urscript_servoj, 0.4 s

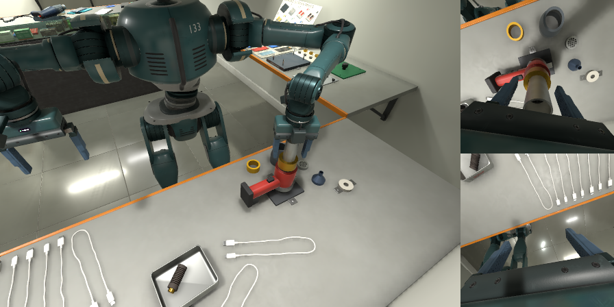R joints 124 83 -111 126 -79 98 -137, 332 -347 268, 0 0 -100, 0 -100 0, 110. L joints 92 54 -97 110 -90 85 33, 431 233 172, -1 0 -100, 38 93 0, 74. Torso joints 427. Base. Camera 824 -105 642, -67 26 -69, 37 93 -1
servoj([2.1655, 1.4449, -1.9296, 2.1914, -1.3772, 1.7164, -2.3942]) # right
rq_move(0) # right
servoj([1.6136, 0.9444, -1.6965, 1.9176, -1.5736, 1.4820, 0.5839]) # left
rq_move(83) # left
set_torso([0.427])
set_base([0.000, 0.000, 0.0000])

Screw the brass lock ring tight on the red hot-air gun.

servoj([2.1625, 1.4454, -1.9322, 2.1925, -1.3808, 1.7130, -2.3943]) # right
servoj([1.5872, 0.9423, -1.6987, 1.9164, -1.6007, 1.4620, 1.5105]) # left
set_torso([0.429])
